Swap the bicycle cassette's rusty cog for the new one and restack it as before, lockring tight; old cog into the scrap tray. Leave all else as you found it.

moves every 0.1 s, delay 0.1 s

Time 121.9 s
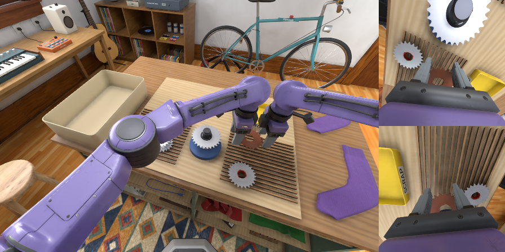C550 R572628346502600500493501400051e619550281 L544626348498600500507500600051e473572305 E500550

R488526499 L500533497
R491531499 L503535497e498517501
R493533499 L505535497
R493532499 L506533498
R493529500 L506530498
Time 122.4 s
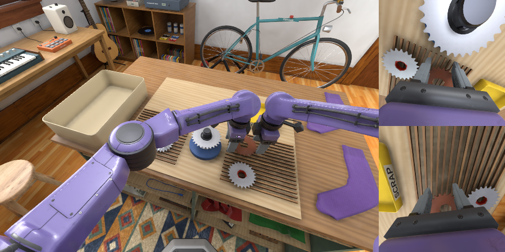C550 R570639346502600500493500400051e618554285 L542639348498600500507500600051e470578307 E500550

R493523500 L506523498
R494517499 L506517497
hold
hold
hold
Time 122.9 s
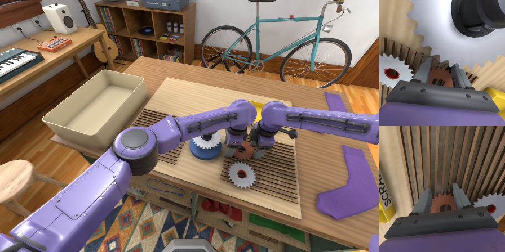C550 R570647346502600500493500400051e617557287 L542647348498600500507500600051e471582306 E500550

hold
R495501500 L505501498
R497501500 L503501498
R501501499 L500501499
R504501499 L497501499
R506500499 L494501500
R507500500 L493500500
